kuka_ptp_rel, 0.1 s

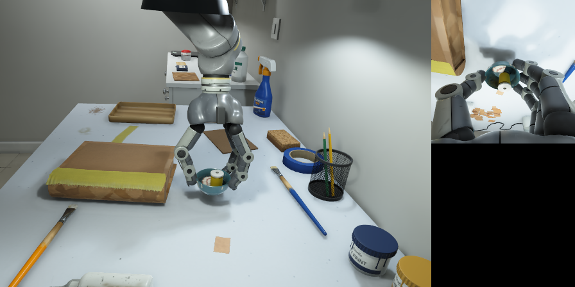R joints 25 50 -34 88 4 55 -33, 432 -503 826, -14 -15 -98, 74 -68 0, 67, tips 0 -47 176, 30 27 178, 0 43 178, -30 35 178. Torso joints 702. Camera -21 -828 1157, 74 53 -42, 61 -79 6

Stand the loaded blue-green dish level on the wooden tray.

PTP_REL {A1 -1.32, A2 -1.49, A3 -0.57, A4 0.63, A5 -0.98, A6 1.21, A7 0.48}
GRIP(52.0)
